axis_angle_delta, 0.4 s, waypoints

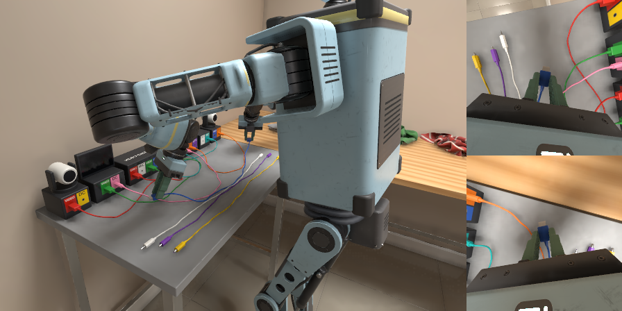R 468 -273 865, 26 -33 -91, -78 -62 0, 20. L 341 352 881, 12 41 -91, 96 -29 0, 20. Base. Camera -282 781 1320, 57 -72 -39, -77 -64 4

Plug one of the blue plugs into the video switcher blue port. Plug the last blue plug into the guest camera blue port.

right position: 5.0 0.9 1.9; rotation: 0.00 0.00 1.00 25.5; gripper: 0.0
left position: 8.1 -9.2 0.5; rotation: 0.00 0.00 -1.00 26.2; gripper: 0.0
base: 0.0 0.0 0.0
